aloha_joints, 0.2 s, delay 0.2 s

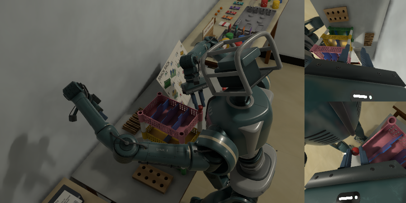R joints 94 34 -67 127 -48 85 -44, 212 -39 365, -43 31 -85, 59 81 0, 23. L joints 109 35 -87 52 -63 109 -82, 548 245 419, -12 -35 -93, 95 -32 0, 34. Torso joints 362. Base. Camera -150 789 1291, 43 -57 -70, -85 -52 -10
[1.903, 0.608, -1.514, 0.916, -1.097, 1.906, -1.434, 0.31, 1.641, 0.592, -1.164, 2.222, -0.846, 1.490, -0.770, 0.21, 0.362, 0.000, 0.000, 0.000]

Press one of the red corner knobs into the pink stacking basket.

[1.904, 0.606, -1.514, 0.913, -1.097, 1.908, -1.434, 0.31, 1.637, 0.603, -1.198, 2.237, -0.867, 1.466, -0.786, 0.00, 0.361, 0.000, 0.000, 0.000]
